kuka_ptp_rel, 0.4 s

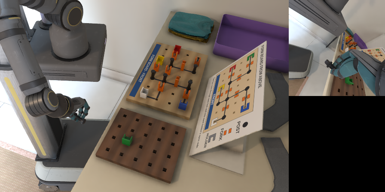R joints 125 41 42 114 -3 63 -136, 124 -267 879, -1 0 -100, 57 82 -1, 8, tips 12 29 104, 17 50 105, 3 51 105. Torso joints 578. Base. Camera 304 -762 1573, 4 65 -76, 100 0 6

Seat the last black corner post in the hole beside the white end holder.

PTP_REL {A1 -10.75, A2 1.26, A3 2.71, A4 0.50, A5 5.84, A6 -9.05, A7 11.86}
GRIP(0.0)
